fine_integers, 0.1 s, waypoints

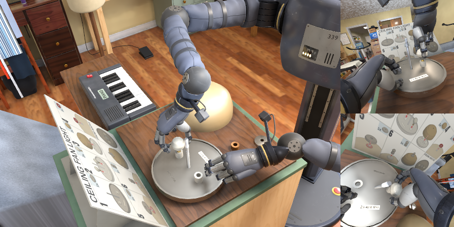R 601 -184 93, -14 9 -99, 80 -58 -16, 48, tips 15 15 124, 24 78 126, 6 78 126, -10 41 59, -22 41 54. L 589 -58 60, 31 -60 -74, -83 21 -52, 19, tips 15 -30 123, 24 -64 125, 6 -64 125, -10 -40 66, -22 -39 59. Camera 1018 266 778, -49 -55 -67, -68 73 -9
60126,-18399,9293,-26695,-13644,1280,4824,1485,1488,12449,2412,7813,12588,640,7811,12561,-976,4071,5924,-2192,4058,5371,58928,-5835,5959,15792,-23817,11060,1919,1520,-2961,12350,2357,-6387,12503,583,-6373,12496,-1000,-4009,6613,-2161,-3904,5945

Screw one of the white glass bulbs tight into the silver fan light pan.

60337,-18369,9360,-20767,-20657,3124,4922,1507,1534,12451,2409,7882,12584,638,7867,12556,-975,4055,6239,-2131,3950,5690,58985,-5788,4941,15974,-23868,10678,4073,735,-743,12561,2357,-6407,12508,581,-6392,12503,-1007,-4021,6649,-2135,-3905,5981
